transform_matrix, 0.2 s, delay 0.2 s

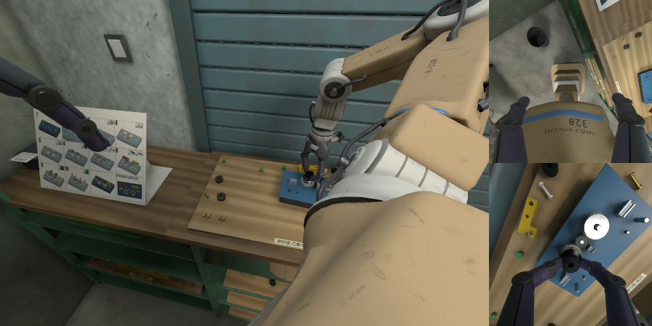R 173 -589 90, 0 0 -100, -80 60 0, 21, tips 0 -19 146, 0 19 146. L 280 -46 437, 0 0 -100, 0 -100 0, 126, tips 0 75 146, 0 -74 147. Base. Head -54 40. Camera 67 -73 544, 44 -62 -65, -81 -58 0
right matrix: -0.597 -0.802 0.004 0.173 -0.802 0.597 0.002 -0.589 -0.004 -0.002 -1.000 0.090; gripper: 0.021; thumb: 0.000 -0.019 0.146; index: 0.000 0.019 0.146
left matrix: 1.000 0.000 -0.002 0.280 0.000 -1.000 0.002 -0.046 -0.002 -0.002 -1.000 0.437; gripper: 0.126; thumb: 0.000 0.075 0.146; index: 0.000 -0.074 0.147
base: 0.000 0.000 0.000
head: -0.948 0.700

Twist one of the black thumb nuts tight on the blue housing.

right matrix: -0.998 0.060 0.003 0.173 0.060 0.998 -0.001 -0.590 -0.003 -0.001 -1.000 0.090; gripper: 0.006; thumb: 0.000 -0.007 0.141; index: 0.000 -0.001 0.138
left matrix: 1.000 0.000 -0.002 0.280 0.000 -1.000 0.001 -0.046 -0.002 -0.001 -1.000 0.437
head: -0.947 0.700
